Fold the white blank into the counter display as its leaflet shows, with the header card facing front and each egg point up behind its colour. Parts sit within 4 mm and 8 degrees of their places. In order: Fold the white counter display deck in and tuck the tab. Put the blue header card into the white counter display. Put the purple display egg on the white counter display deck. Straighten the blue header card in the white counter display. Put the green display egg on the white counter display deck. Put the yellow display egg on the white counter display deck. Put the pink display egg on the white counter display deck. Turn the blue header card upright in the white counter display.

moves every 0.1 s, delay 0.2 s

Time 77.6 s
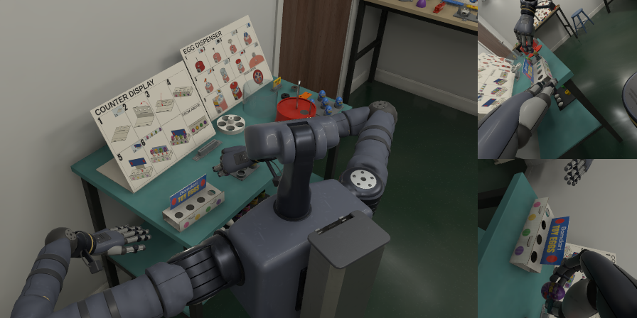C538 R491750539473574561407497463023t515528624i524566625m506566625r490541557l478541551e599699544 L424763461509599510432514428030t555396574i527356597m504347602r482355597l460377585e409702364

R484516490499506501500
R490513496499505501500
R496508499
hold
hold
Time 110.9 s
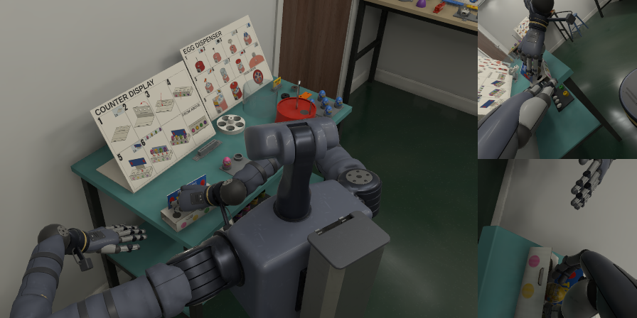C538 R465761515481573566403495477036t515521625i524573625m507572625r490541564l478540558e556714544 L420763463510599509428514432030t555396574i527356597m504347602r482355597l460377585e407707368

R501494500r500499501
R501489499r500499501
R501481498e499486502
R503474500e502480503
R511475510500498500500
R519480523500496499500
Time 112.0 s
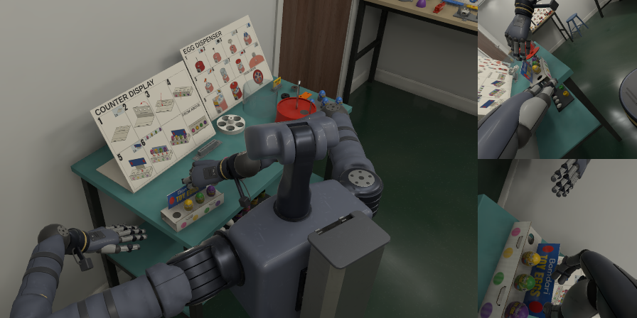C538 R475747528477573565404496471036t515521625i524572625m507572625r490540566l479540559e576702547 L420763463510599509428514432030t555396574i527356597m504347602r482355597l460377585e407707368

R523503546500494499500
R522507546500495499500
R521510545501495498500
R519514543501494498500
R516518539500494499500
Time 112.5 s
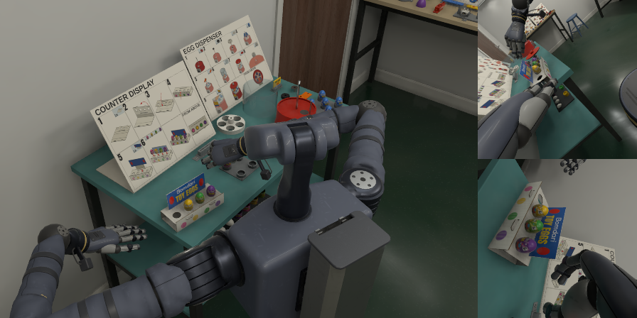C538 R487748553472573563408498461036t515521625i524572625m507572625r490540566l479540559e600697544 L420763463510599509428514432030t555396574i527356597m504347602r482355597l460377585e407707368

R512521530500495499500e500490499
R507522520501496499500
R502521510
R499521504
R499517502
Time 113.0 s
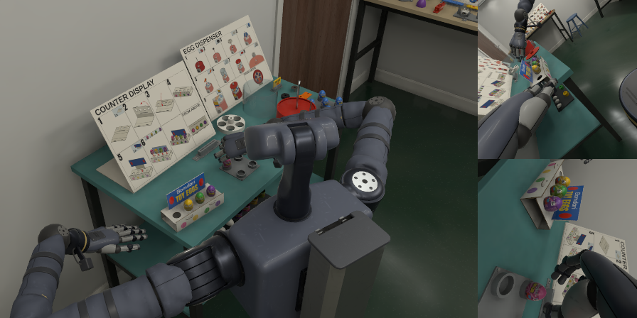C538 R495758571467573561412500452036t515521625i524572625m507572625r490540566l479540559e604693542 L420763463510599509428514432030t555396574i527356597m504347602r482355597l460377585e407707368

R499512501
R499506500
hold
hold
hold
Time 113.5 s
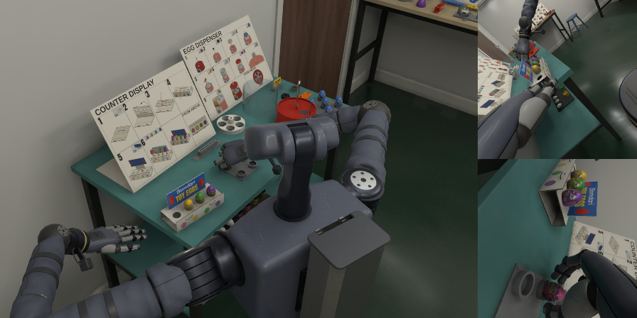C538 R494766573467573561412501452036t515521625i524572625m507572625r490540566l479540559e602697543 L420763463510599509428514432030t555396574i527356597m504347602r482355597l460377585e407707368

Rt500506500i500496500m500495500
hold
Rt500506500i500496500m500495500
Rt500501500i500496500m500495500
Ri500496500m500495500
Ri500495500m500500499
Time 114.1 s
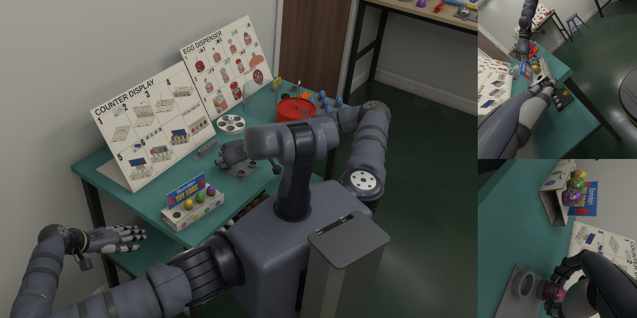C538 R494765573467572561412501452027t515526625i523568625m507567625r490540566l479540559e602697543 L420763463510599509428514432030t555396574i527356597m504347602r482355597l460377585e407707368

Rt500506499i500499500m500498499
Rt501513497i500498499m499496498r500500498l500500499
Rt501518495i499495498m499492498r500500497l500500497
Rt501514496m499493498
R500497500m500493498r500500497
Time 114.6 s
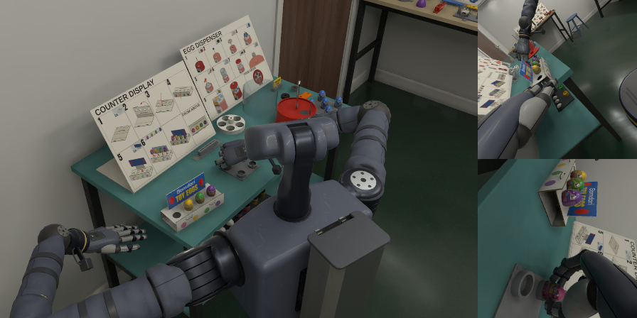C538 R494765573467572561412501452024t515527625i524566625m506566625r490540565l479540559e602697543 L420763463510599509428514432030t555396574i527356597m504347602r482355597l460377585e407707368

R500493500t501512497r500500497l501501498
R500486499l501501498
R501479499r500500497l500501498
R499473493
R495472484500502500500r500501497l500500498
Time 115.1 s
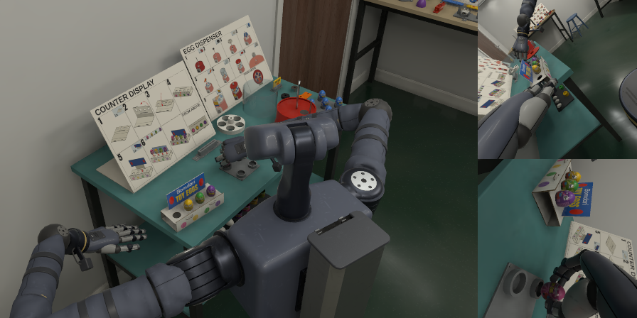C538 R494760572467572561412501452023t515527624i524566625m506565626r490540560l479541554e603693542 L420763463510599509428514432030t555396574i527356597m504347602r482355597l460377585e407707368

R490475473499504500500
R484480464499504500500r500501498l500501498
R480485460500504501500
R478489458500505501500e477504507
R477492457500505501500r499501499l500500499
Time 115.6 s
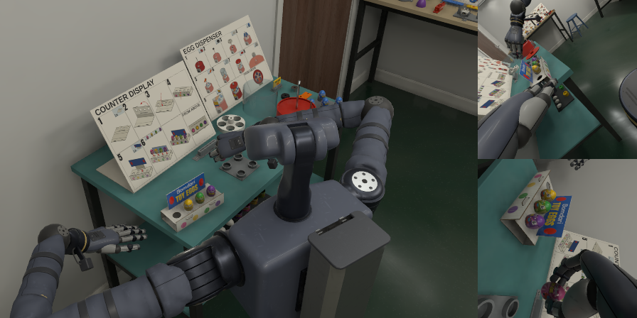C538 R488748557471573562410500457023t515527624i524566625m506565626r490541557l478542552e601694543 L420763463510599509428514432030t555396574i527356597m504347602r482355597l460377585e407707368

R477494457500504501500
R476496457499504501500
R476499457499505501500
R476502457499505501500
R475504458500504501500
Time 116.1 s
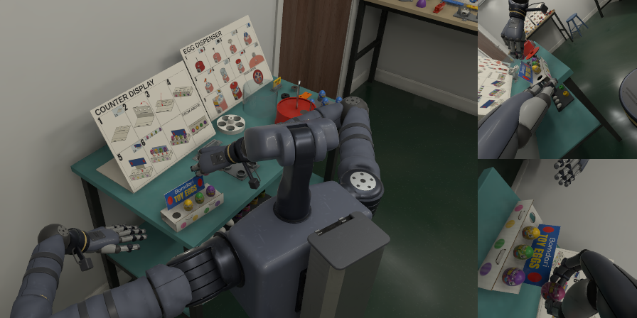C538 R476745534475573564406498465023t515527624i524566625m506565626r490542556l478542551e581697547 L420763463510599509428514432030t555396574i527356597m504347602r482355597l460377585e407707367

R475507459500504501500e444508495
R474511460500504501500e443509492
R476516465500504500500
R479520472500504500500
R484521482500503501500
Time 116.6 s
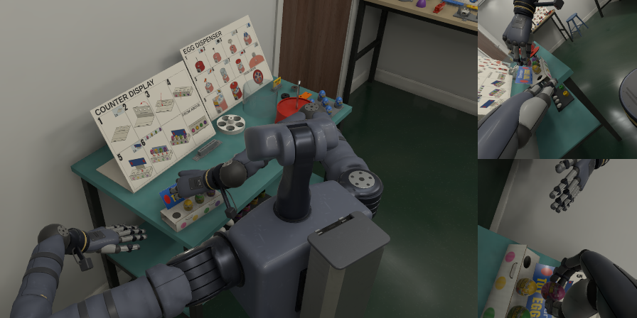C538 R463749514479573565404497472023t515527624i524566625m506565626r490542556l478542551e557701545 L420763463510599509428514432030t555396574i527356597m504347602r482355597l460377585e407707368

R490519492499503501500
R495513498499503501500
hold
hold
hold
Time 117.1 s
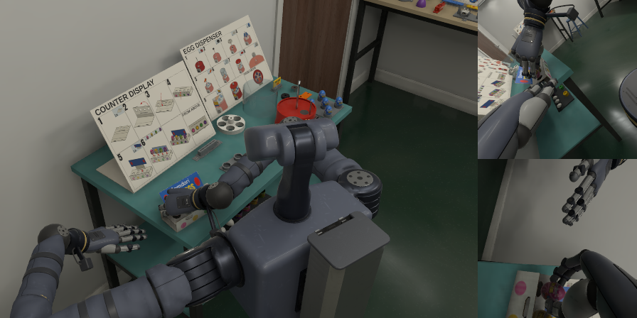C538 R457758507482573566402496479023t515527624i524566625m506565626r490542556l478542551e543709540 L420763463510599509428514432030t555396574i527356597m504347602r482355597l460377585e407707367

R500504500501500499500
R500508500
R500507500
R500504500
R501502500
hold
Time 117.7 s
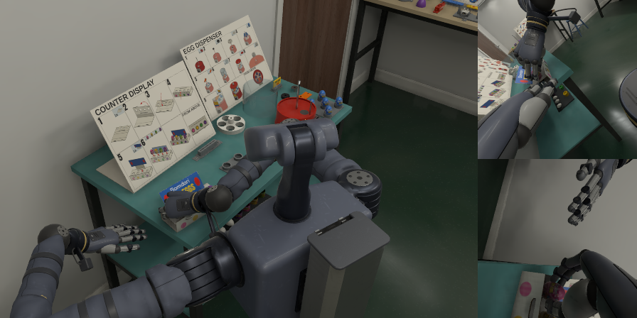C538 R457760507483573566402497479023t515527624i524566625m506565626r490542556l478542551e542711540 L420763463510599509428514432030t555396574i527356597m504347602r482355597l460377585e407707367

hold
hold
Rt500506499i500497499m500496499
R500500500t500501500i500499500m500499500
Rt500499500i500502500m500502500
Rt500498500i500503500m500503500
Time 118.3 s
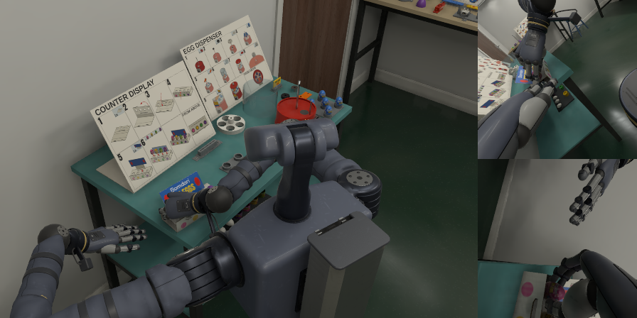C538 R457761507483573566402497479024t515527624i524566625m506566626r490542556l478542551e542711540 L420763463510599509428514432030t555396574i527356597m504347602r482355597l460377585e407707367

Rt500497500i500504500m500504500
Rt500495500i500504500m500505500r500499502l500499501
Rt500496500r501497503l501497503
R500500500t500498500r500499506l501498505
Ri500501500r500500504l501499503
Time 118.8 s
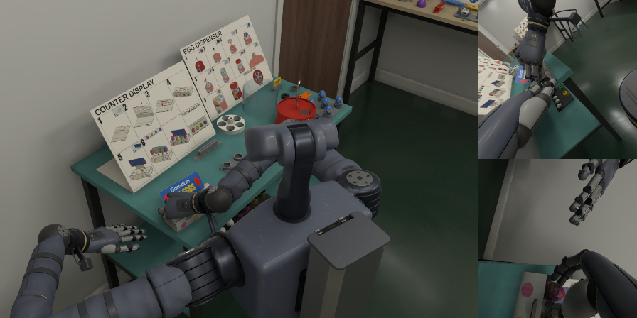C538 R457761507483573566402497479034t515522625i524571625m506571626r490541557l478541552e542711540 L420763463510599509428514432030t555396574i527356597m504347602r482355597l460377585e407707367

Rr500500503l500500502
Rr500499503l500500502
Rr500500502
Rr500500502
Rr500500502l501500502
R500497500r500500502
R501493500
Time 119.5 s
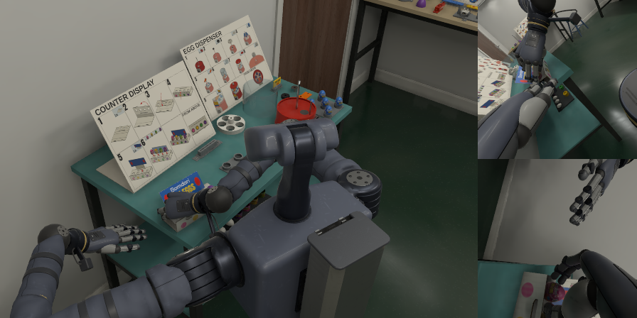C538 R457761507483573566402497479036t515521625i524572625m506572626r490540565l478539558e542711540 L420763463510599509428514432030t555396574i527356597m504347602r482355597l460377585e407707367

R502484499r500501501l500500501e500487501
R503475497e499481501
R502477497
R501489499
R500497500500500499500
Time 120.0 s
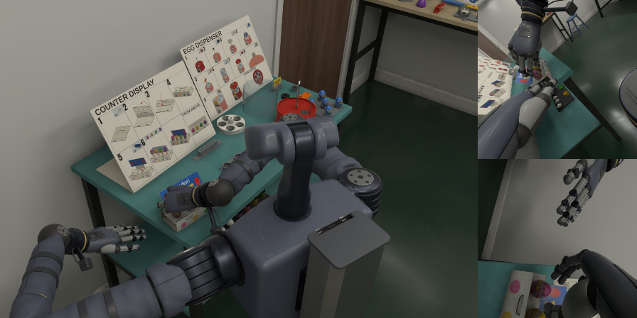C538 R458752506483573566402496478036t515521625i524572625m506572626r490540566l479539559e542705540 L420763463510599509428514432030t555396574i527356597m504347602r482355597l460377585e407707368

hold
hold
R512494501500496500500t500492500i500508500m500508499
R526488503500492500500t500484500i500516500m500516499
R539486507500490500500t500484500i500515500m500515500
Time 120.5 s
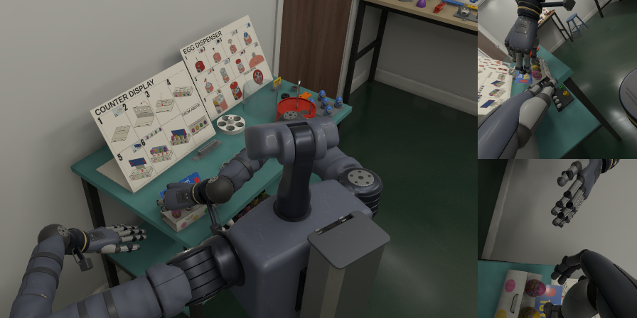C538 R458751506483573566403497478036t515521625i524573625m506573626r490540566l479539559e542705540 L420763463510599509428514432030t555396574i527356597m504347602r482355597l460377585e407707368

R547487510500490499500e559485514 Le500500499
R551488512500490499500e570484511
R550490513500489498500i500501500
R543492512500490498500
R525496508500494499500
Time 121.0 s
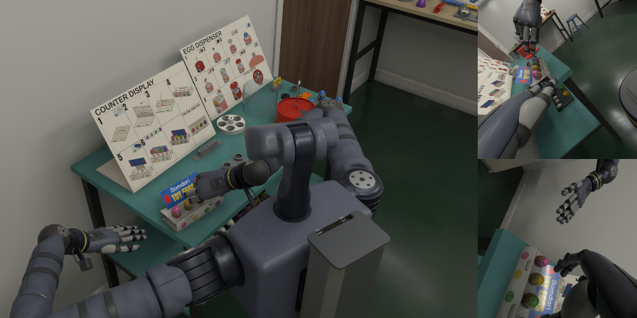C538 R481744511471573562409498460069t515504625i524589625m506589626r490540566l479539559e569698547 L420763463510599509428514432030t555396574i527356597m504347602r482355597l460377585e407707368

R508499503
hold
hold
hold
hold
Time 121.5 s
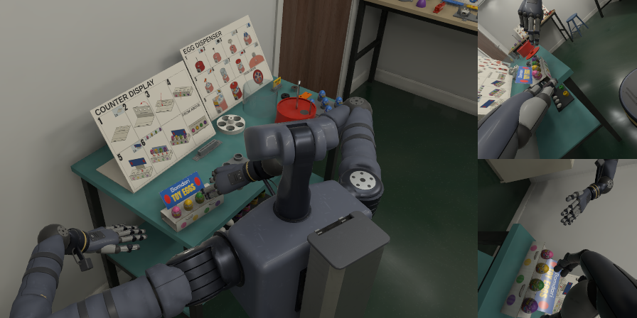C538 R490742513467573560412500453070t515504625i524589625m506589626r490540566l479539559e589696546 L420763463510599509428514432030t555396574i527356597m504347602r482355597l460377585e407707368

hold
R497497502497505498500t500507500i500491500m500492500 L502501505
R493494505493511496500t500511500i500488500m500488500 L505501510501499499500
R488493508491514495500t500511500i500488500m500488500 L506500512
R485494509491515494500t500510500i500488500m500487500 L506500512501500499500
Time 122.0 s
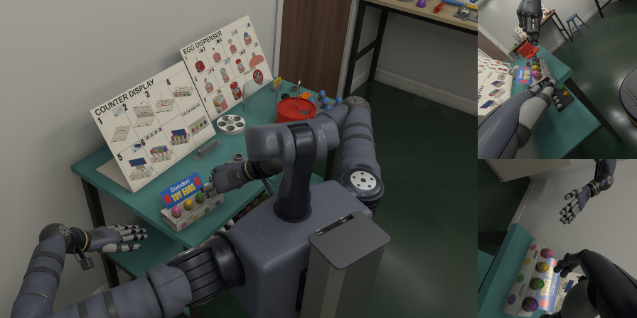C538 R489742514472576559409500457062t515507625i524584625m506585626r490540566l479539559e587695546 L421763464510599510428514432030t555396574i527356597m504347602r482355597l460377585e407708368

R483495510491515494500t500510500i500489500m500489500 L507502515502500499500
R483496511490515494500t500509500i500495500m500494500e475489499 L508504517502499499500
R483497511490515495500t500500499e477489498 L510505519
R484499511491515495500t501506498i499495499m500495498r500500498l500500499e477494498 L510506519501499499500
R484500511491515494500t500501500i500499500m500498500r500500499l501500500 L510506519502499499500
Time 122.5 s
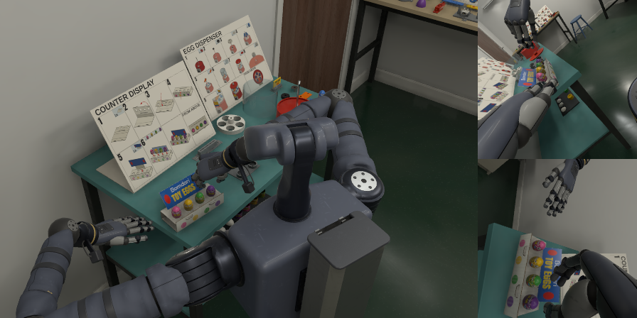C538 R482739519497587549401505484031t515522625i524569625m506569626r490540566l479539559e574690547 L424765472512598512430517431030t555396574i527356597m504347602r482355597l460377585e405713373

R483500511491515494500t501508499i500497499m500496499r500500499l500500499 L509506518502499499500
R483501511491515494500t501512498i499496499m500495498r500500497l500500498 L508506516501500499500
R484501511490515495500t499500500i500500501m500501500r500500501l500500501 L508506514501500499500
R484502512490515495500t499497501i500502501m500504501 L508505513502499499500
R484502512491515494500 L507505512502499499500
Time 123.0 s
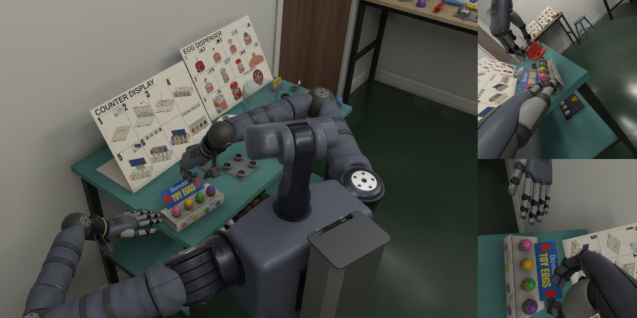C538 R473740524519593530402516511017t516532623i523564624m506563624r490540564l479539558e561688545 L429768482514598514431520431030t555396574i527356597m504347602r482355597l460377585e404720382

R484503511491515494500 L505504509
R484503511491515495500 L504504507501500499500
R484504511491515495500 L504504506501499499500
R485505511491515494500 L504504505501499499500
R485506511491515494500 L503502503501500499500
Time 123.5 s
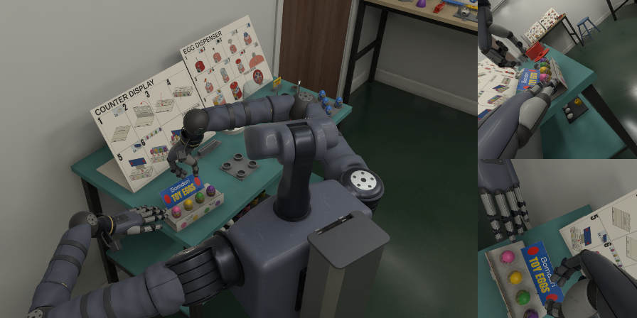C538 R464742530535594502412532536026t515526624i523567625m506568625r490540566l479539560e547690541 L433771488516597517432523430030t555396574i527356597m504347602r482355597l460377585e404725387

R485507511491515495500 L501500501
R486508510491515495500
R488509510491515494500
R490510508492514495500
R492510506492513495500
